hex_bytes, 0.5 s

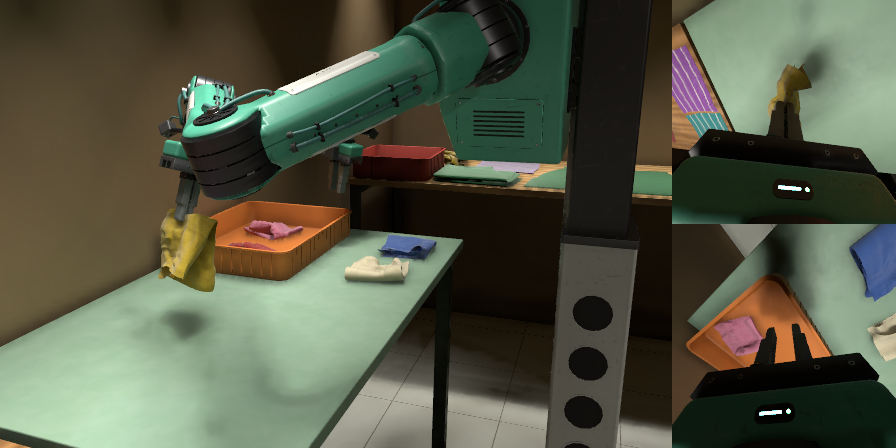R -1 343 1677, -13 99 5, 68 13 -73, 24. L -271 277 1120, -24 95 -22, 68 32 66, 3. Base. Camera 489, 0 26 97, 100 1 0

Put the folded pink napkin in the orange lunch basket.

9DAA487AE70F89CBE2B77C0AAB06978BB96CB65F75800800800
